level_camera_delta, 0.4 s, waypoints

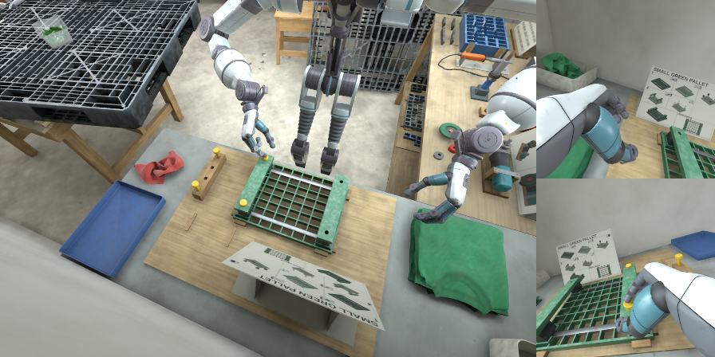R -41 806 644, 59 66 -46, -60 -2 -80, 21, tips 21 29 154, 22 86 154, 8 55 93. L 437 734 348, -70 71 -7, -10 -1 99, 60, tips 21 -18 153, 30 -98 155, 6 -99 155. Base. Camera 1726, -4 85 53, 100 5 0

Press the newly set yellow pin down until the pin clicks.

R500520498502500500502t500500500i498503501m500500499 L500500499500500500501t500500500i500501500m500500500 B500500500
